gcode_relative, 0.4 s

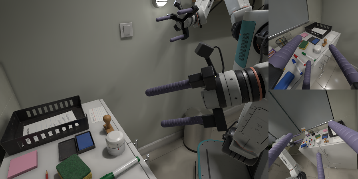R 455 138 374, 49 87 -7, 83 -44 33, 116. L 423 550 225, 95 -3 -33, 2 -99 15, 90. Camera 368 868 407, 32 -85 -42, -95 -32 -7

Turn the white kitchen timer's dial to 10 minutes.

T2 G91 G1 X31.2 Y-17.2 Z-15.2 A8.2 B14.3 C1.6 S90.0
